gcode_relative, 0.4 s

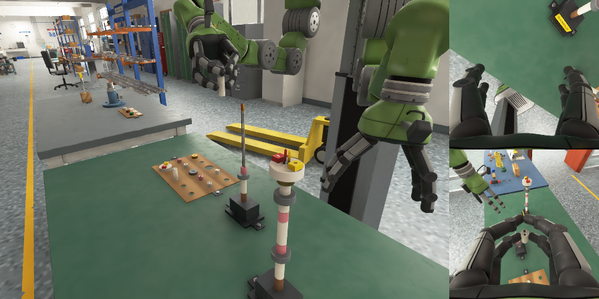R 561 274 326, -3 84 -53, 100 3 0, 0, tips 18 -7 146, 18 6 146, -18 14 147, -18 -12 147. L 376 509 156, 15 3 -99, 82 -56 10, 126, tips 18 74 147, 18 -74 147, -18 -74 147, -18 74 147. Base. Camera 718 784 404, -27 -87 -41, -95 31 -4

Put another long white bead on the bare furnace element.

T1 G91 G1 X-25.6 Y37.4 Z5.4 A-0.2 B0.1 C11.6 S0.1
T2 G91 G1 X0.1 Y0.4 Z-0.3
